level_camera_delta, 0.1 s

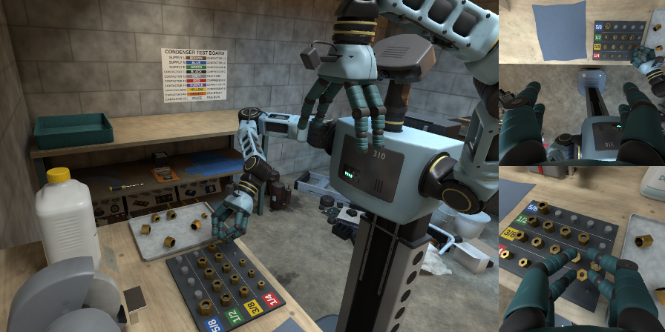R -52 508 706, -43 70 -58, -80 0 60, 11, tips 19 -13 131, 19 13 131, -19 15 131, -19 -15 131. L 152 128 478, 0 100 0, -52 0 86, 112, tips 19 66 131, 19 -66 131, -19 -66 131, -19 66 131. Base. Camera 581, 2 38 92, 100 -5 0

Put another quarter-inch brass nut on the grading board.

R529514486500486499501t500500499i500500500m500494498r500505498 L500500500 B500500500
